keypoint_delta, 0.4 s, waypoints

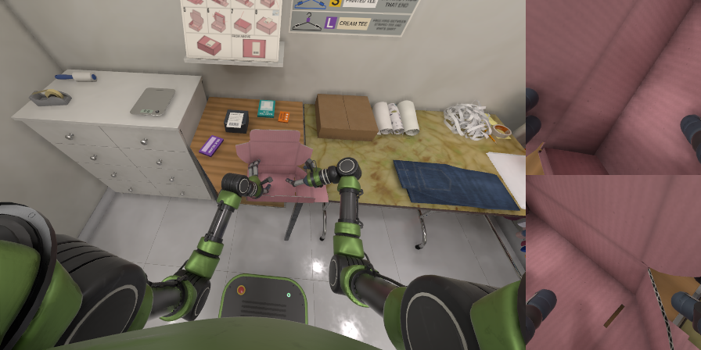R 153 729 489, -47 64 61, 73 -11 68, 97, tips 0 -54 146, 12 68 147, -12 53 147. L -1 742 486, 27 50 82, 45 69 -57, 110, tips 0 62 147, 12 -65 147, -12 -64 147. Base. Camera 1543, 0 84 55, 100 0 0

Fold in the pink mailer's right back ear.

R518456504531516514542548454t500505500i500484500m500495500 L502513500499513493489486508t500525491i500499500m500500500 B500500500
